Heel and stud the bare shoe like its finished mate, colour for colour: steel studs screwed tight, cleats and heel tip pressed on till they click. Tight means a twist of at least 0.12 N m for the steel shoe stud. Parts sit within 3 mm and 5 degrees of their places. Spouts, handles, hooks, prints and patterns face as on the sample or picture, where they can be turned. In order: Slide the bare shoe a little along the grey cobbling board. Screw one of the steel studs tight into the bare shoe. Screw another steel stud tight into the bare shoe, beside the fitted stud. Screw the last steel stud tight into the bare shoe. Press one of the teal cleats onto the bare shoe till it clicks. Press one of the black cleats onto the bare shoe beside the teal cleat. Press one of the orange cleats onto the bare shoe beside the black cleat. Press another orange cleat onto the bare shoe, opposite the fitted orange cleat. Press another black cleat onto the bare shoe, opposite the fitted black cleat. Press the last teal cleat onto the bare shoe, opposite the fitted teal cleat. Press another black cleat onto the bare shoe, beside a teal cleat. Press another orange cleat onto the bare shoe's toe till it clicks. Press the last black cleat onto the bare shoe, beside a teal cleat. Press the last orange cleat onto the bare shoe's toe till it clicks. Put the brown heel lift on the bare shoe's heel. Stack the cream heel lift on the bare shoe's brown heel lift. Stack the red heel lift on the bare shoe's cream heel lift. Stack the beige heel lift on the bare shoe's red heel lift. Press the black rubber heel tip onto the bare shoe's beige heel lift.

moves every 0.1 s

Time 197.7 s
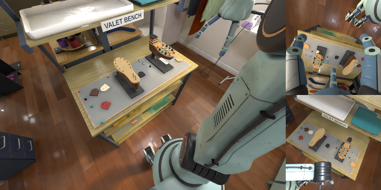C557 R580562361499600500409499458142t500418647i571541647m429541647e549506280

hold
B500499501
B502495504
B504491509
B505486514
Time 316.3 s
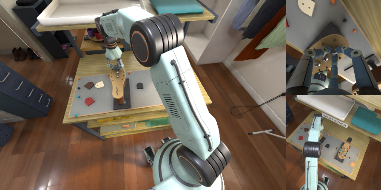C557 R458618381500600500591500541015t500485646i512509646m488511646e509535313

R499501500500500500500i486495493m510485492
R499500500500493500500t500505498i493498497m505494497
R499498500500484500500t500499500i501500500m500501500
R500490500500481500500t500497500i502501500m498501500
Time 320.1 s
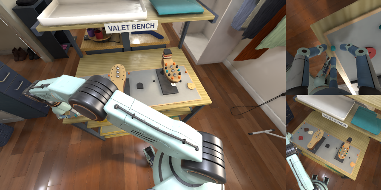C557 R389653313500600500570500572040t500472646i524514647m476514647e468562288

R503512498
R502512499t500504500i495497500
R501509500t500504501i495497500m505497500
R500505500t500504501i495497500m505497500
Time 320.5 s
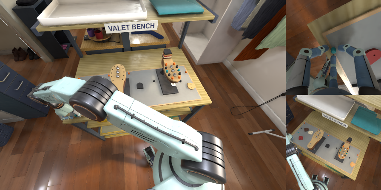C557 R390658313500600500570500572028t500477647i519511647m481511647e468563289

Rt500505500i495497500m505497500
Rt500506500i495497500m505497500
Rt500506499i495497499m505497499
Rt500506500i495497500m505497500
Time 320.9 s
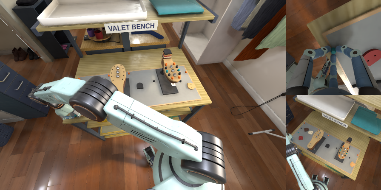C557 R390658313500600500570500572015t500484647i513508647m486508647e467563289

Rt500506500i495497500m505497500
Rt500501499i498499499m502499499
Rt500504497i494497496m506496496
Rt500507495i490494493m510494493
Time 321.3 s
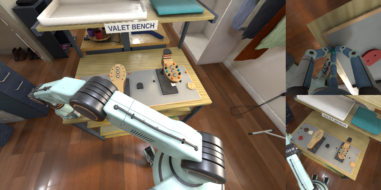C557 R390658313500600500570500572012t500486647i512507647m487508647e467563289

Rt500509495i488493493m512493493
R500499500i489493494m511494494
R502492501499499500500t500508496
R504485504499498500500
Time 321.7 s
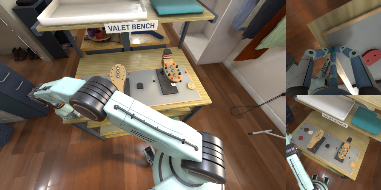C557 R391657313500600500569500572011t500486646i511506646m488507646e468563289

R511479509500496500500
R520474515500495500500
R529470523500494500500
R536468530500494500500
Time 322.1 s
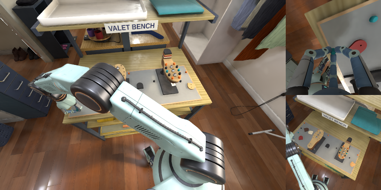C557 R399646320500600500564500577011t500486646i511506646m488507646e475551292

R540468533500494500500
R542468533500494499500
R543468534500494499500
R542470534500495499500
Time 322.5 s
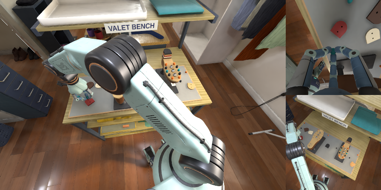C557 R417632334499600500557501582011t500486646i511506646m488507646e489537296

R542470534500495499500
R542470534500494499500
R543470535500494499500
R544472535500494499500
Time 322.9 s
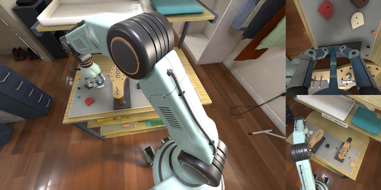C557 R436618350499600500549501587011t500486646i511506646m488507646e501529299

R544474534500494499500
R545476534500494499500
R545485532501495499500
R544494530501495500500
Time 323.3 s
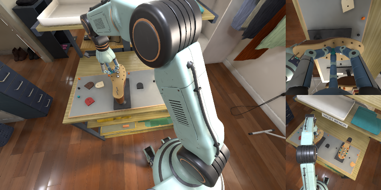C557 R455609364500600500542500591011t500486646i511506646m488507646e512524302

R538504525500494500500
R530511518500494499500
R517513510500496499500
R507511505500498499500
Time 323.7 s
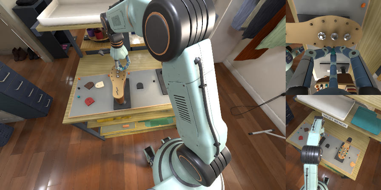C557 R468612373499600500534501594011t500486646i511506646m488507646e517524305

R503507502
R501503500
hold
hold
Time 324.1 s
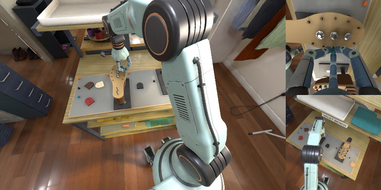C557 R469614373500600500534500594011t500486646i511506646m488507646e516525306

hold
hold
hold
R499504501
R499507501
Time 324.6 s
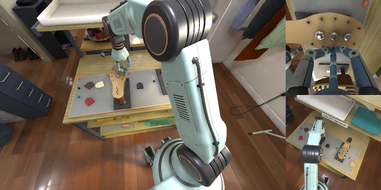C557 R469615374500600500534500594011t500486646i511506646m488507646e516525306

R499507501
R500505500
R500505500
R500504500
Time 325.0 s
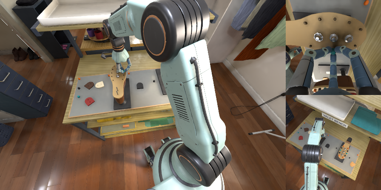C557 R469618374500600500534500594011t500486646i511506646m488507646e516526307

R500503500
hold
hold
R500500500t500506497i492495495m508495496
R500499500t500502500i497498499m503498499
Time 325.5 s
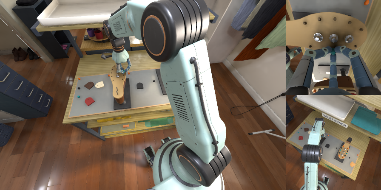C557 R469618374500600500534500594011t500486646i511506646m488507646e516526307

Rt500499500i501501500m499501500
R501499500t500497500i503502500m497502500
R501497500t500497499
R500494500i502501500
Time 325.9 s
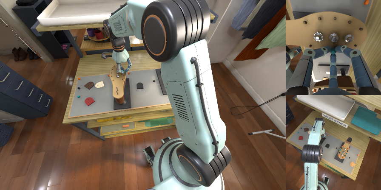C557 R469617374500600500534500594017t500483646i513508646m485508647e516526307

R500490500t500499500i503502500
R500489499t500499501
R500492500m499501500
Rt500499500
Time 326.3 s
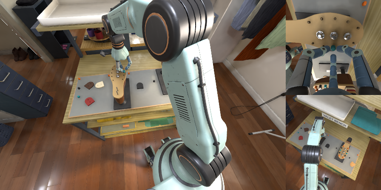C557 R469613374500600500534500594020t500482647i516509646m484509647e516525306

hold
hold
R500501499t500505500i496498500m504497500
R500502499t500504500
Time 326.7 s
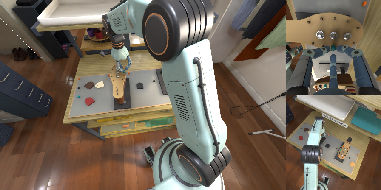C557 R469613373500600500534500594018t500484646i515509647m485509647e516525306

Rt500504500i496497500m504497500
R500501500t500504500i496497500m505498500
R500501500t500504500i496497500m505498500
R500502500t500504500i495498500m505498500
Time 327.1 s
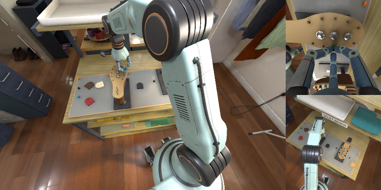C557 R469614373500600500534500594006t500489646i510506647m490506647e516525306

Rt500504500i495498500m505497500
R500502500t500504500i495497500m505497500
R500506500t500505500i496497499
R500510500t500503500i498499499m502499499
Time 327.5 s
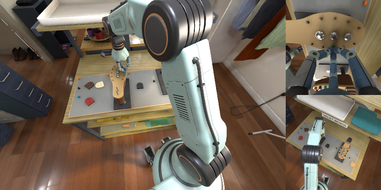C557 R469615374500600500534500594000t500492647i507504648m493504648e516525306

R500512500t500505497i491495495m509495495
R499515500
Rm509495495
R499514499499500500500
hold
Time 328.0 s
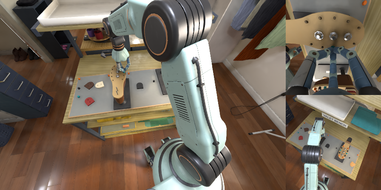C557 R469616374499600501534499594000t500492646i507503647m493503647e516525306

hold
R505499500499495499500t500503498i494497496m507497496
R513486502499490499500t500494500i503503499m497502499
R530480506499484500500t500483500i513509499m485508500
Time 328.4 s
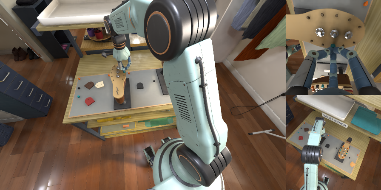C557 R472613374500600500527500596001t500491646i507503646m493504646e519523305

R546481508500479500500t500481501i517510501m482510501
R555487509500477500500i514508501
R558492511499477499500t500494500
R560495512499477499500m497502500
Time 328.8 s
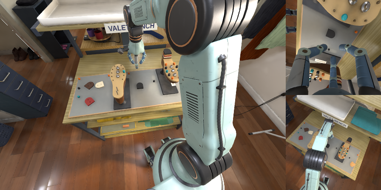C557 R494607378499600500494500600038t500472647i523513647m477513647e528518303

R562495511500476499500
R561496510500477499500
R561496511500477499500
R560497511500477499500
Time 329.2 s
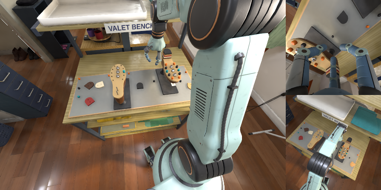C557 R518605383499600500463500593040t500472647i524514647m476514647e537516302

R560498511500477499500
R561499511500476499500
R560501511500476499500
R561505511500476499500
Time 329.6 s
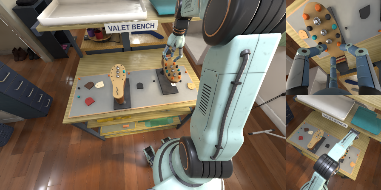C557 R548604388499600500430499571040t500472647i524514647m476514647e545517305

R560512510500477499500
R555522507500477499500
R548533504500477499500
R535546501500476499500
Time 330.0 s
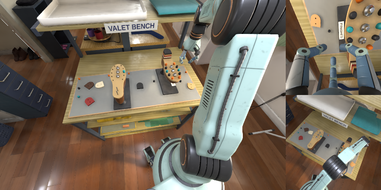C557 R572614392499600499409499542040t500472647i524514647m476514647e554522312

R522555497501476499500
R509559494501477499500
R500559492500477499500
R495551493500477500500
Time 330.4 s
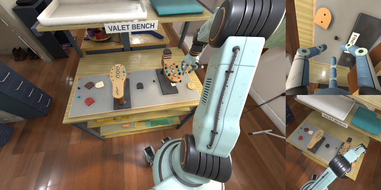C557 R578639390500600500400500508040t500472647i524514647m476514647e558529320

R494542494500479500500
R495529495500484500500
R497518497501490500500
R499509499501495500500
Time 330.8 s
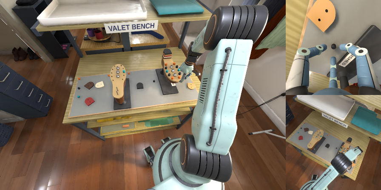C557 R576653387499600500401499483040t500472647i524514647m476514647e558534324

hold
hold
hold
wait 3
R500506499t500505500i495497500m505497500
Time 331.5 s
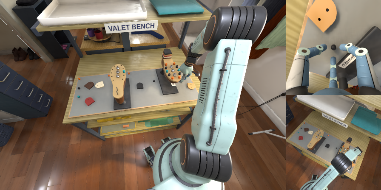C557 R576654388499600500402500482040t500472647i524514647m476514647e558534324

R499511498
R499511499t500505500m505497500
R500508500t500505500i495497500m505497500
R500505500t500505500i495497500m505497500
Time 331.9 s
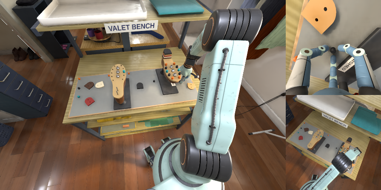C557 R576658387499600500402500482027t500478647i519511647m481511647e559536326

Rt500505500i495497500m505497500
Rt500505500i495497500m505497500
Rt500505500i494497499m505497499
Rt500505500i494497499m505497499
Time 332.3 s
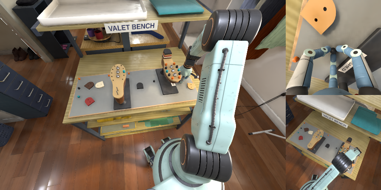C557 R576658387499600500402499482015t500484647i514508647m487507647e559536326

Rt500503500i495497500m503499500
Rt500502499i496498498m504498498
Rt500505497i492496496m508496496
Rt500509495i489494493m512493493
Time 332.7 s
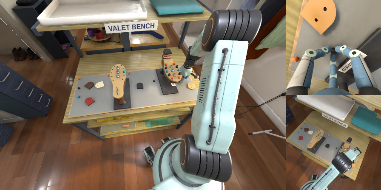C557 R576658387499600500402499482012t500486647i512507647m488507647e559536326

hold
R500499500
R501493500500499499500
R501485501500497499500
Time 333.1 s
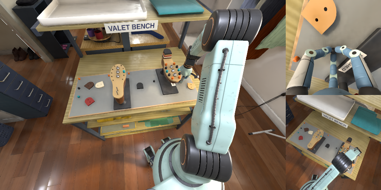C557 R576657387500600500402500481011t500486646i512507646m489507647e558535325

R501474502500496500500
R503464503499496500500
R503454504499495500500
R500446505500494500500
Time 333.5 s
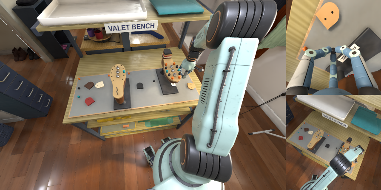C557 R577642388500600500403500474011t500486646i512507646m489507647e557529320

R493442503500495500500
R486443501500495500500
R476447499500495500500
R466454497499495500500
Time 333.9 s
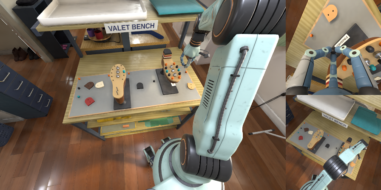C557 R571617389500600501406501467011t500486646i512507646m489507647e553521310

R456463494499495500500
R450473490499495501500
R445484488500494501500
R442492487500494501500i490494494m510492493
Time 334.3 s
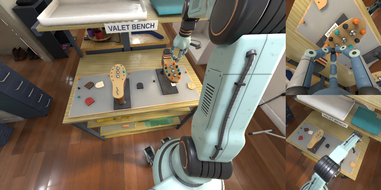C557 R550604385500600500409500459011t500486646i512507646m489507647e545516302

R441499487500495501500
R442503487500495500500
R443504487499495500500
R442505486499495501500
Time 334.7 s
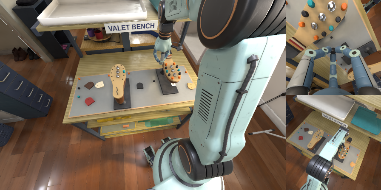C557 R524605379501600500412501452011t500486646i511507646m488506646e538514298

R442505486500495501500
R441505486500494501500
R442506486500494501500
R442507486500495501500
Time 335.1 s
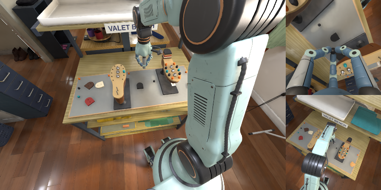C557 R498607372501600500417501445011t500486646i511507646m488506646e530515297

R444507487500495501500i491494495m510494494
R449507488500495501500
R456509490500495501500
R467510492500495501500
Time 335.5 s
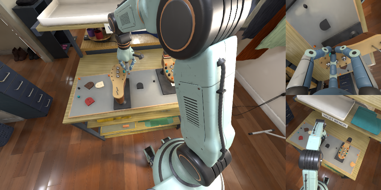C557 R476610367501600500421501439011t500486646i512506646m488506646e522518299

R479510495499496501500
R489509498500497501500
R496506499
hold
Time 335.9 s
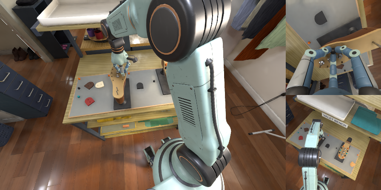C557 R470614365500600500424500435011t500486646i512506646m488506646e519520300

hold
hold
hold
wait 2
R500504500
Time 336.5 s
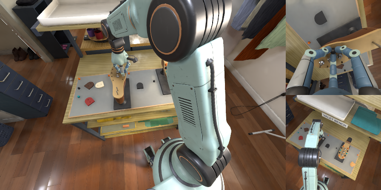C557 R470614365500600500424500435011t500486646i512506646m488506646e519520300

R499507500
R499507500
R500506500
R501505500
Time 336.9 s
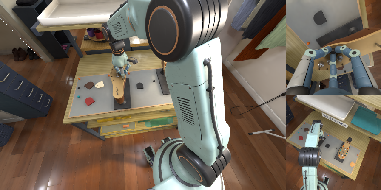C557 R469617365500600500424500435011t500486646i512506646m488506646e518521301

R500504500
R500503500
hold
hold
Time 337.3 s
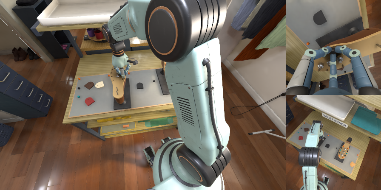C557 R470618365500600500424500435011t500486646i512506646m488506646e518521301

Rt500507497i493495496m507495496
R500499500t500502499i498498499m503498499
Rt500499500i501501500m499501500
R500499500t500497500i503502500m497502500
R500497500t500497500
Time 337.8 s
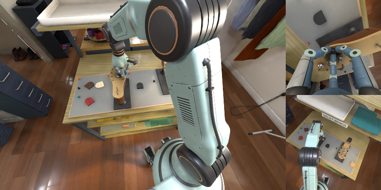C557 R470618365500600500424500435015t500484647i513507646m487507646e518521301

R500494500
R500491500i502501500m498501500
R500488500t500499500
R500492500i501501500
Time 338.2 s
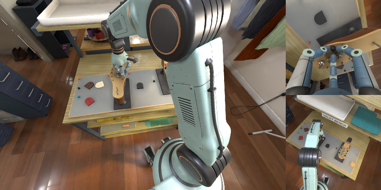C557 R470614365500600500424500435020t500482647i516509646m485509646e519520300

R500497500m499501500
hold
hold
R500501500t500505500i496498500m504498500
hold
